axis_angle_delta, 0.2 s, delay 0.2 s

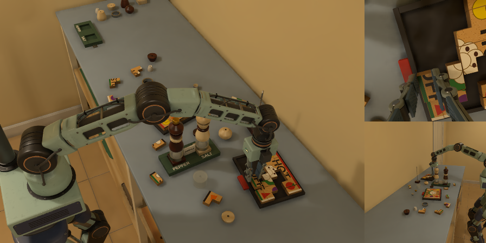R 670 -202 54, 0 0 -100, 99 -12 0, 25. Base. Camera 97 -806 1135, 30 63 -72, 90 -43 0

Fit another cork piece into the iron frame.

position: 0.2 -0.1 -1.0; rotation: -0.60 -0.76 0.24 0.1; gripper: 2.0
base: 0.0 0.0 0.0
